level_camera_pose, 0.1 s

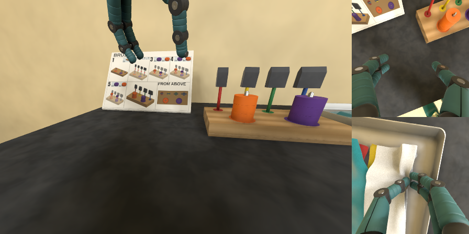R 732 128 254, 37 93 4, 8 1 -100, 0, tips 0 -9 147, 12 6 148, -12 5 148. L -38 -40 239, 21 91 36, 85 1 -53, 92, tips 0 55 145, 12 -54 147, -12 -54 147. Base. Head 0 20. Camera 159, 0 34 94, 100 0 0
R683532313537593504508501400000t500500500i500500500m500500500 L490490310521591536585501447092t500500500i500500500m500500500 B500500500 E500500

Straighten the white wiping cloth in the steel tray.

R683532312537593504508501400000t500508497i500494497m500493497
